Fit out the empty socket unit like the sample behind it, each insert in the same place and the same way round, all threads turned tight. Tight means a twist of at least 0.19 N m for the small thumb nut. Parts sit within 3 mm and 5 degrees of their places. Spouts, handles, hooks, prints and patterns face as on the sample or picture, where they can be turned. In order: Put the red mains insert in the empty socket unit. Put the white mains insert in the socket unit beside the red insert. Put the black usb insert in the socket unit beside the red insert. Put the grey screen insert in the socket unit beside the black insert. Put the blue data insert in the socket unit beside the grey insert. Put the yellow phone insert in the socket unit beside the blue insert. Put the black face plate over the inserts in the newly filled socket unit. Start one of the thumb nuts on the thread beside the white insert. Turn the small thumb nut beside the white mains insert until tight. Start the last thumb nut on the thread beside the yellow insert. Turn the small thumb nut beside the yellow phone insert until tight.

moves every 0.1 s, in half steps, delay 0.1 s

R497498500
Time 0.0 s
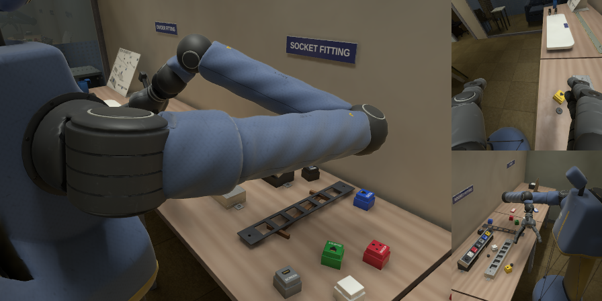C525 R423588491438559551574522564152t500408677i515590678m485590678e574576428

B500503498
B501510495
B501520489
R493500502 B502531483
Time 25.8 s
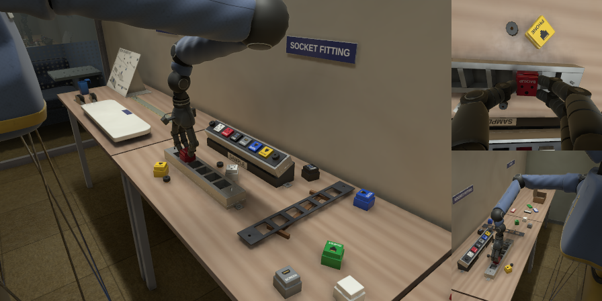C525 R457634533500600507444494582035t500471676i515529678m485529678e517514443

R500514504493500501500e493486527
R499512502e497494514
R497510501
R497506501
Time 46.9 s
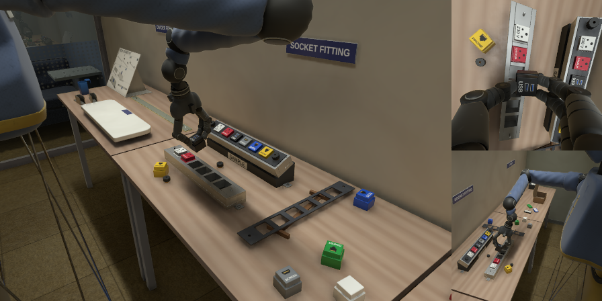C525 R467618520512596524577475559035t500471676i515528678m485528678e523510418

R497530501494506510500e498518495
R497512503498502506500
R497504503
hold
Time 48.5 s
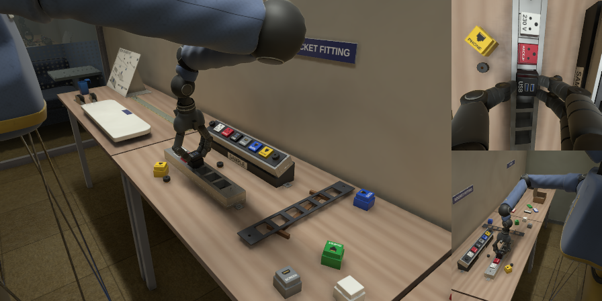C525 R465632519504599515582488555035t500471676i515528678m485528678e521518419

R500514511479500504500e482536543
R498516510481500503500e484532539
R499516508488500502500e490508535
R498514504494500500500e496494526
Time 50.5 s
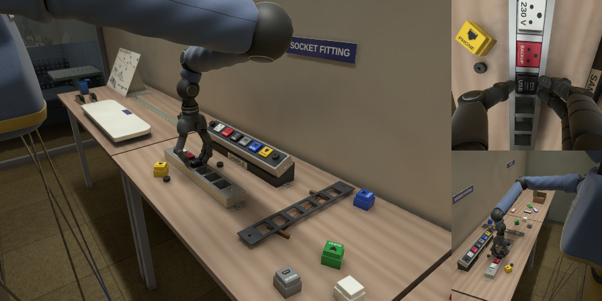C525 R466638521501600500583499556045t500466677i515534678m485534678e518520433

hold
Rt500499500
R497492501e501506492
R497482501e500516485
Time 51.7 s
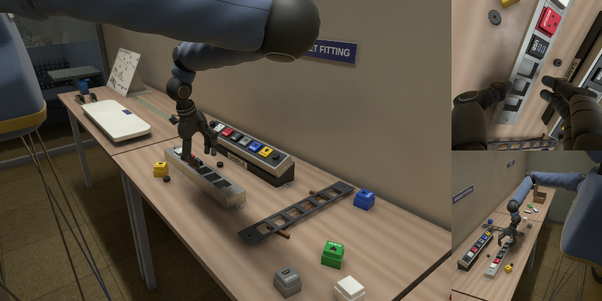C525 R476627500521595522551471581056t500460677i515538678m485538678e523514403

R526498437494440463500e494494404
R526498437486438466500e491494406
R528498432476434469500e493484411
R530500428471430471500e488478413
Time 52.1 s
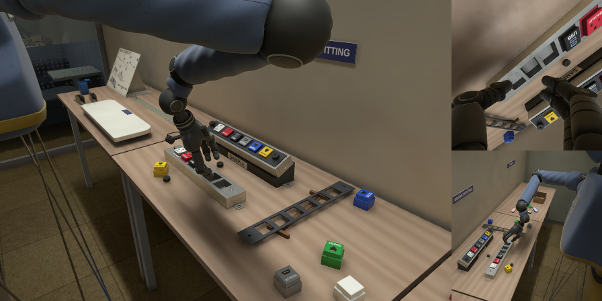C525 R482627486533590528502470595056t500460677i515538678m485538678e522513383

R532498429466428471500e490472418
R530498426463428474500
R530496428462428476500
R531496429462430478500
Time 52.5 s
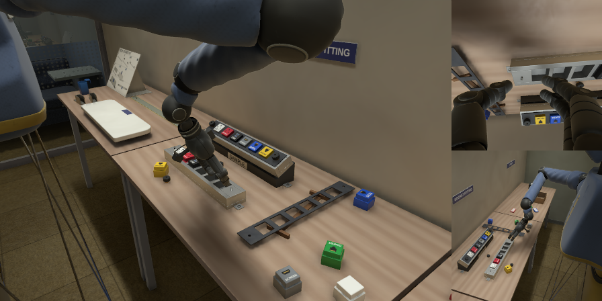C525 R489627470536590525449497586056t500460677i515538678m485538678e520507368

R531496429462430478500e479470429
R531498430461430480500
R531498430461430480500
R531498430460430481500
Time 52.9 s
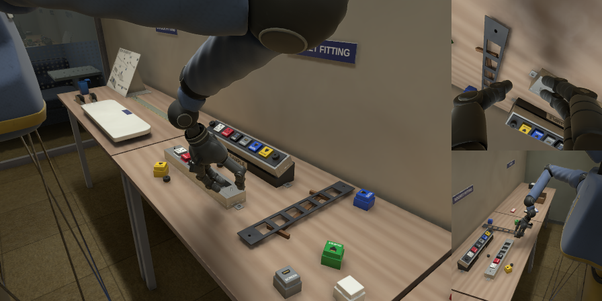C525 R497627455539590520415527546056t500460677i515538678m485538678e517502353

R530498428459430483500e471476430
R530496428459432483500e469474433
R530496432459432485500
R530496432458432487500
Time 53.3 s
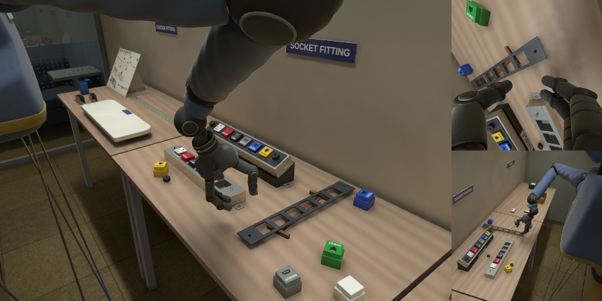C525 R504627439542590514410543490056t500460677i515538678m485538678e511497339

R528498432460432488500
R528496432459434490500
R530496432459434490500e461484437
R531498435459432494500e460480438
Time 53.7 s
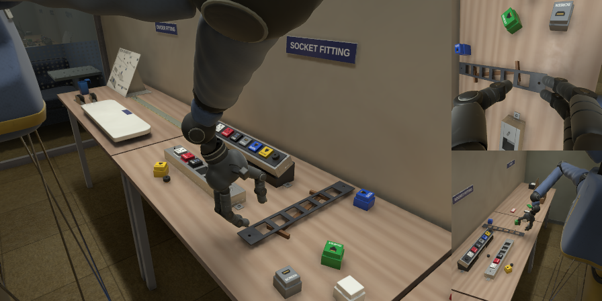C525 R511627425543590508432539438056t500460677i515538678m485538678e504494325

R530498432458432496500
R530496432459432500500
R530496432462434508500
R532496433465434516500
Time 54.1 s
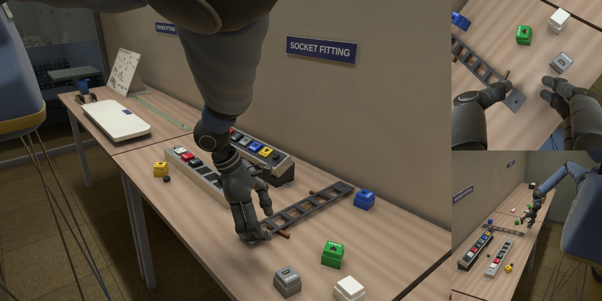C525 R518627410541591503473516405056t500460677i515538678m485538678e496491313

R534498428469434524500
R539502421474434532500
R541508422482440538500e467502469
R537514426490450539500
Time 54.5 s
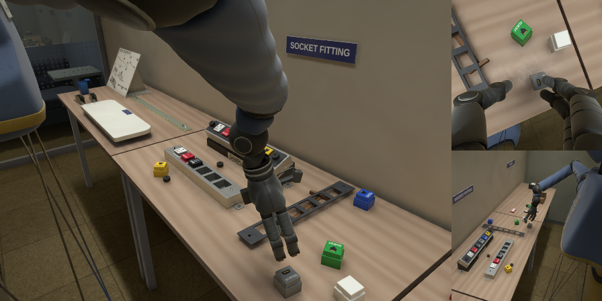C525 R526628394522597500520495402056t500460677i515538678m485538678e487489303

R524518447495462533500
R512514477499476523500
R503510497499488513500
R499506502
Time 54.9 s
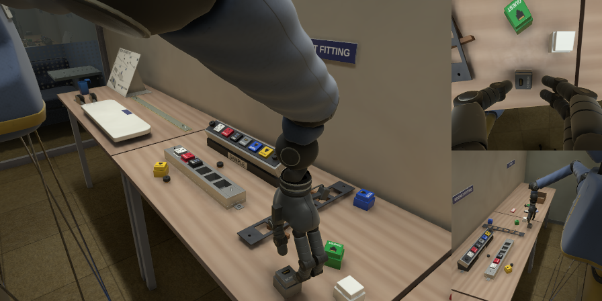C525 R530632385501600501543500410056t500460677i515538678m485538678e485489302

hold
R496498498500500500500
hold
hold
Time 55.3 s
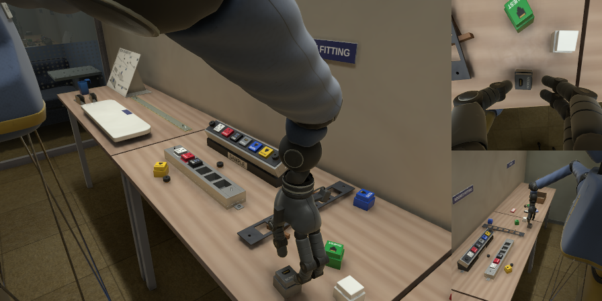C525 R530633385500600500544500410056t500460677i515538678m485538678e486489303

hold
hold
R494504504500498500500m500499500
R489514506t500504499i500497499m500496499
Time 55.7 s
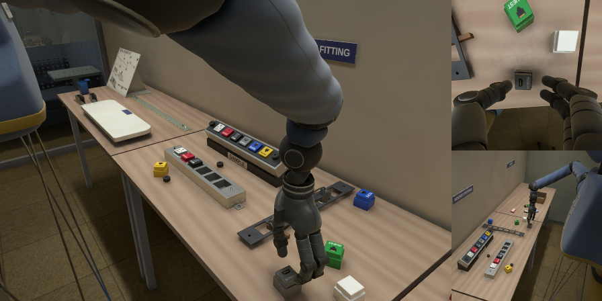C525 R530634385500600500545500411056t500460677i515538678m485538678e487490303

R486528507500496500500t500503500i500496500m500497500
R486536507500496500500t500504499i500496499m500496499
R491530505t500501500i500499500m500499500
R495518502t500504500i500497500m500496500
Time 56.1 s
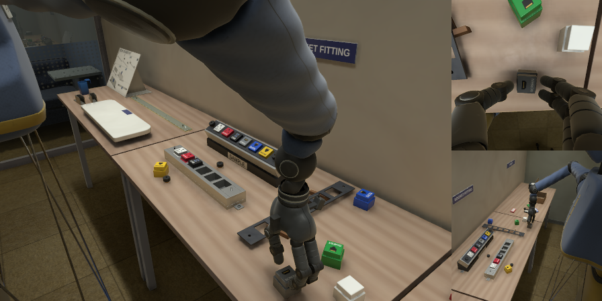C525 R528640386499600500547500412048t500464676i515535678m485535678e489491306

R496510500t500500501i500500501m500500501
R498504499m500501500
Ri500501500
hold
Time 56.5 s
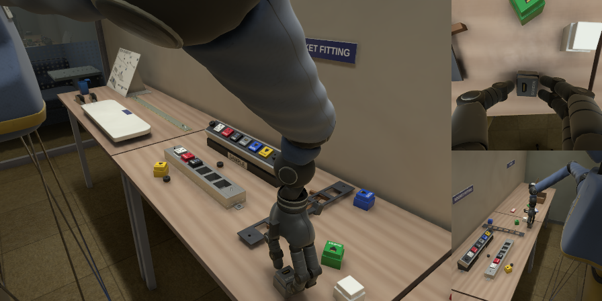C525 R528642386499600500547500412047t500465677i515534678m485534678e490492307

hold
Rt500505500i500495500m500495500
hold
Rt500505500i500495500
Rt500505500i500495500m500495500
Rt500501500i500495500
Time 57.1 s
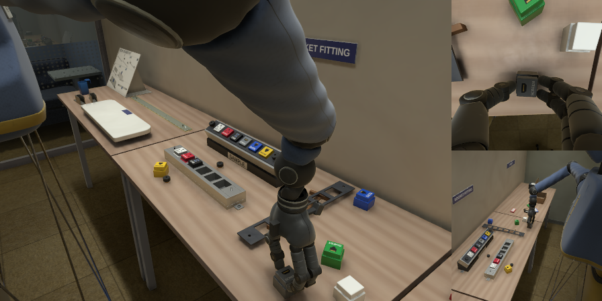C525 R528642386500600500547500412038t500469677i515530678m485530678e490492307

Rt500503499i500498500m500499500
Rt500508497i500495498m500496498
Rt500514495i500492497m500492497
Rt500515495i500490497m500490497
hold
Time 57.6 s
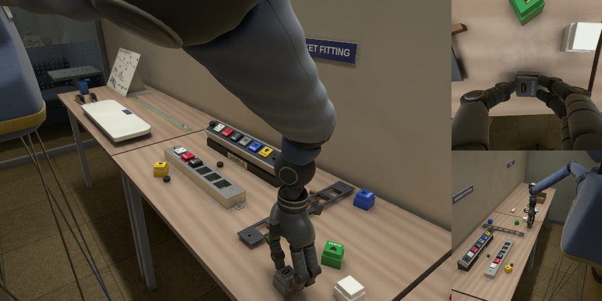C525 R528642386500600500547500412036t500471676i515529678m485529678e490492307

Rt500513496
Ri500489497
hold
R496490500
R496478500
R496458505500500496500
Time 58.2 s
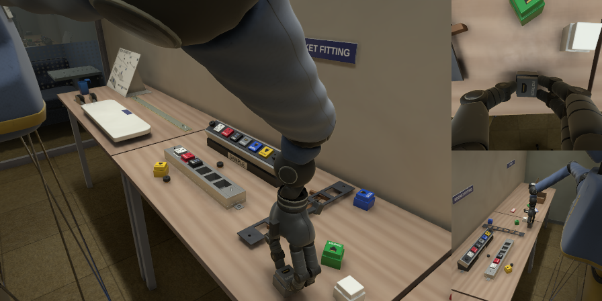C525 R528642386500600500547500412035t500471676i515529678m485529677e490492307

R492434510498504488500
R482422529499508480500
R470424552501512470500
R462438577504518465500
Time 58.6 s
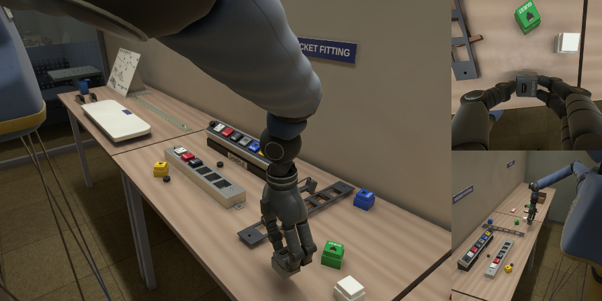C525 R526628390510599500543496410035t500471676i515529678m485529677e485490301

R455460589510524461500e520500525
R452478597515528463500e538504539
R451488599519532469500e552514558
R452494597524532479500e554516568
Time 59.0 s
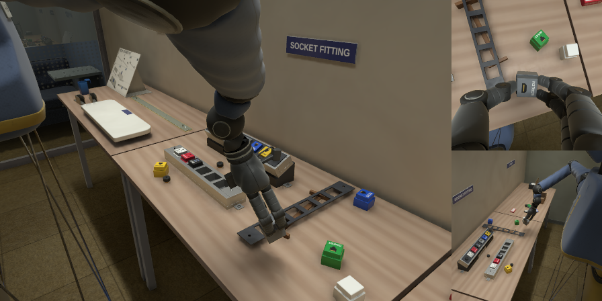C525 R517621412539592504521495402035t500471676i515529678m485529677e493491310

R451496599525532491500e558516574
R453496598526530500500e553514576
R453498598526530504500e548518578
R453498598527530507500e544514578
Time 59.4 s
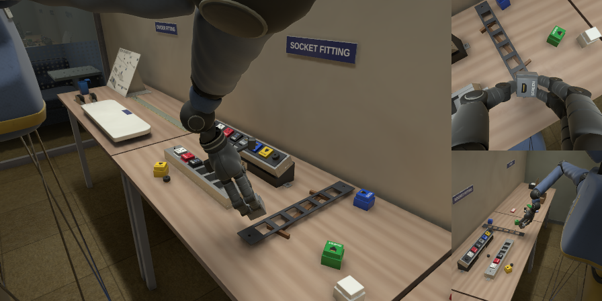C525 R509621429543590510501511401035t500471676i515529678m485529677e503493324

R453496598527530509500
R455496598526530511500
R453498598526530511500
R453496598525530512500e532516586
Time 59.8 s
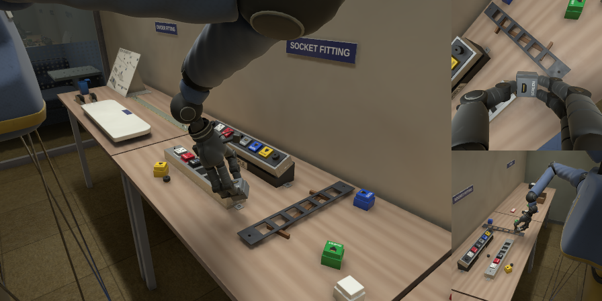C525 R499621450540590518478529407035t500471676i515529678m485529677e514496344

R455496598525530512500e528512589
R455496598523530514500e526516589
R453496598522530515500e519522586
R454498596519530523500e514514581
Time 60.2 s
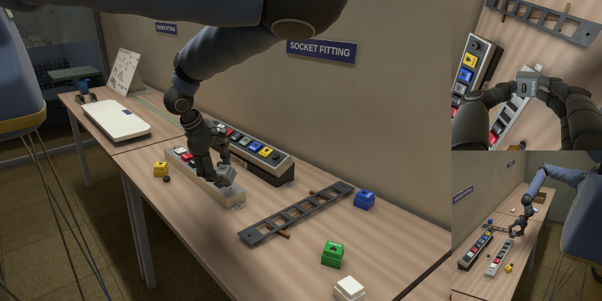C525 R490621471537590525455540420035t500471676i515529678m485529677e521500366

R456496597514530529500e511506578
R457496599508528533500
R457500599503526536500
R459510594496524535500
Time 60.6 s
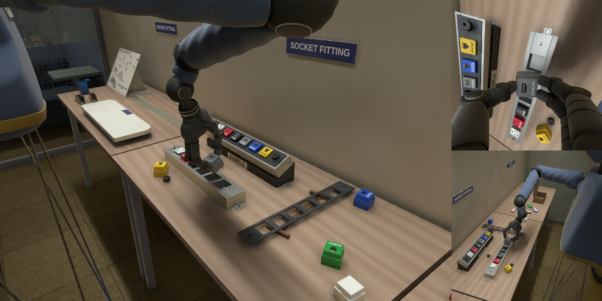C525 R481621492522594526431534436035t500471676i515529678m485529677e524502386

R465516585492520531500e503512583
R472520562492514525500e498512562
R486520533493508517500
R494516508496504509500
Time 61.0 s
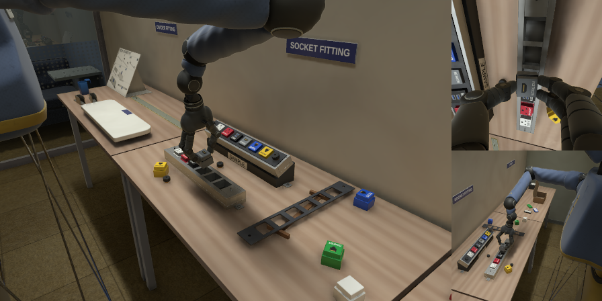C525 R474625507506598518418515445035t500471676i515529678m485529677e525504404

R496510498
R496502498
hold
hold
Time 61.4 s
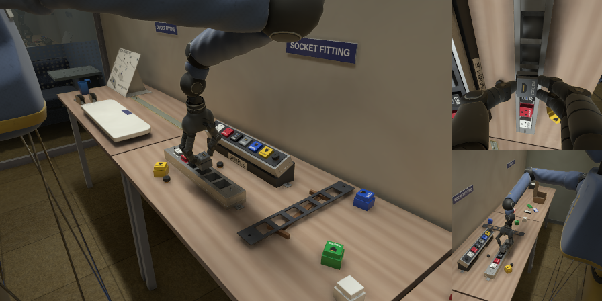C525 R474627507503598517417512445035t500471676i515529678m485529677e525506406

R497506501500500500500
R496512500499502502500
R496516498
R498514499
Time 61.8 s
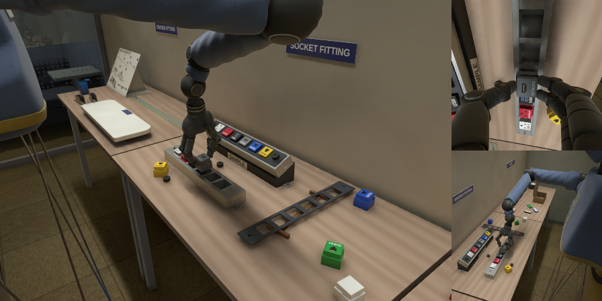C525 R474629507502599517417511446035t500471676i515529678m485529677e524507406

R497508497
R495504496497500501500
R497504501488500502500
R499508508481500503500
